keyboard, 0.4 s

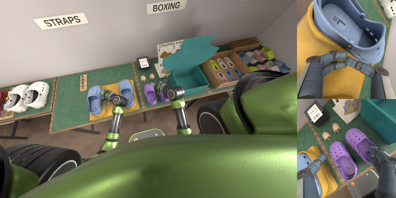R 78 658 390, -2 84 55, 94 21 -28, 105, tips 0 -62 145, 12 60 147, -12 60 147. L -358 738 317, -62 78 10, -50 -49 71, 0, tips 0 7 128, 12 -7 130, -12 -5 130. Base. Camera 1620, 0 92 40, 100 0 0

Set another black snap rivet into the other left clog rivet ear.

L> d1 r3 thumb 0 -3 -1 index 0 3 -1 middle 0 2 -1 B 0 -1 -0.1
